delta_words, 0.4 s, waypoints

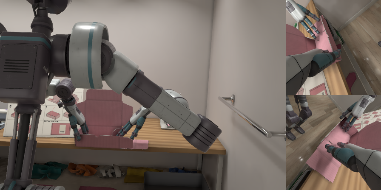R 16 487 1479, 28 94 21, -96 28 6, 59, tips 89 108 107, 47 181 115, 8 194 121. L -376 471 1434, -49 85 20, -86 -44 -25, 29, tips 89 -108 107, 43 -152 141, 8 -162 149. Base. Camera 1329, 1 17 98, 100 -3 0

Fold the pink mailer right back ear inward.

R left 23 near 2 cw 9 open 1t500500500i500500500m501501498 L left 5 down 11 away 1 tipnear 2 ccw 1 tipleft 5t500500500i500500500m503501501 B500500500
